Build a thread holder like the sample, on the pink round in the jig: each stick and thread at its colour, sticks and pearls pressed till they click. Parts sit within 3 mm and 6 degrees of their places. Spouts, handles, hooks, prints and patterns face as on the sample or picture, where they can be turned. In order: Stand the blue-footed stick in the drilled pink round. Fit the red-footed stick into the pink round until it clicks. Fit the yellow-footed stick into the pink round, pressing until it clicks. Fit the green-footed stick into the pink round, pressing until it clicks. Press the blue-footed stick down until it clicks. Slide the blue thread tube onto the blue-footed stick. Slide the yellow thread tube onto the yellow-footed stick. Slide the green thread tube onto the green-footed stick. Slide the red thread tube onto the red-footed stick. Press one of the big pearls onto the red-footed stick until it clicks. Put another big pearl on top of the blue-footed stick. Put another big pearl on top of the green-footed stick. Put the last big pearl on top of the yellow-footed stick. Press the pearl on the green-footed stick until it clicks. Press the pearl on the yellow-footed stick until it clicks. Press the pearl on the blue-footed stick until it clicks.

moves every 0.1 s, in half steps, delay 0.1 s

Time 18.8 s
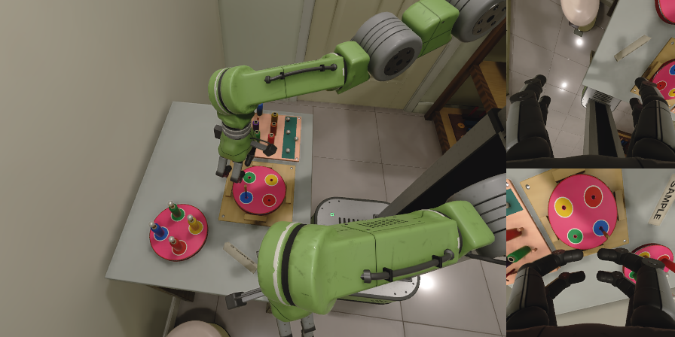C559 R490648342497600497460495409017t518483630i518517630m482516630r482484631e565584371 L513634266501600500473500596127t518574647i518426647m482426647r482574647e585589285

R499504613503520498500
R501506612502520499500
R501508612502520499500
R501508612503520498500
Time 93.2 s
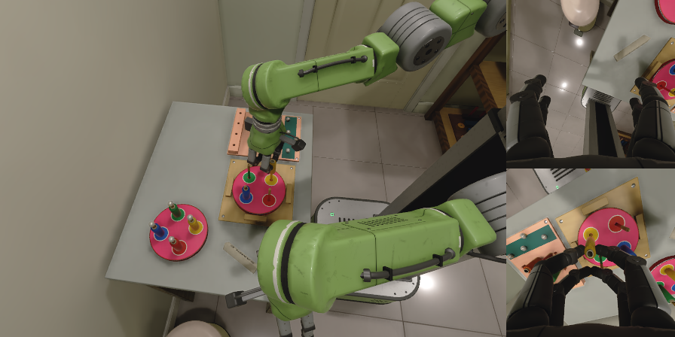C559 R508649345503600502451503413010t518486646i518513645m482506643r482494643e577582374 L512634266501600500473500596127t518574647i518426647m482426647r482574647e585588285

R504540502
R501526502
R501512502
hold
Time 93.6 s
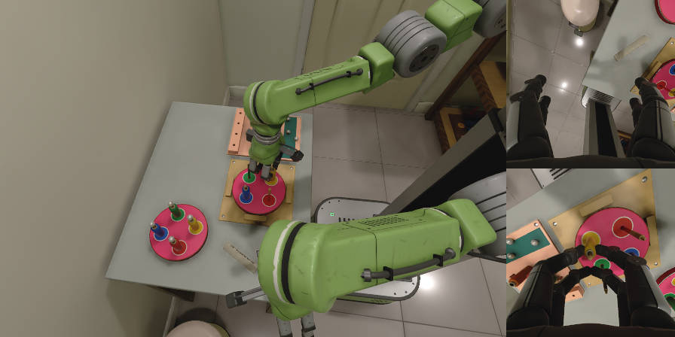C559 R508659345502600502451503413010t518486646i518513645m482506643r482494643e577585373 L513634266501600500473500596127t518574647i518426647m482426647r482574647e585588285

hold
hold
Rt500505497i500493497m500496498r500504498
R503498500500502500500t500501500i500499500m500499500r500501500
Rt500499500i500501500m500501500r500499500
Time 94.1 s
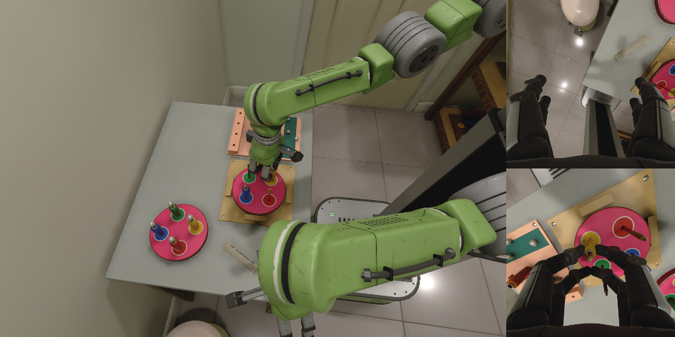C559 R508659345502600502451503413011t518486646i518513645m482506643r482494643e577585374 L513634266501600500473500596127t518574647i518426647m482426647r482574647e585588285

Rt500499500i500501500m500502500r500498500
Rt500498500i500502500m500502500r500498500
R501498502t500498500i500502500m500503500r500497500
R501486502t500491500i500509500m500512502r500488502
R501472502m500513502r500487502
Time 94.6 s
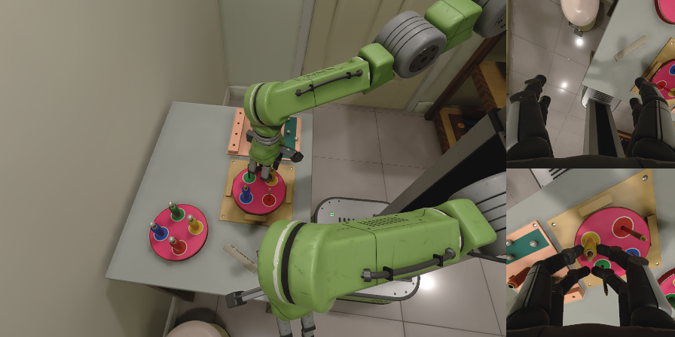C559 R508659345502600502450503413017t518483646i518516646m482509643r482491643e577585373 L513634266501600500473500596127t518574647i518426647m482426647r482574647e585588285

R503460500500498500500t500495500i500506500m500512502r500488502
R503452500m500507502r500493502
R502442503500492500500m500504501r500496501
R501434504500484500500
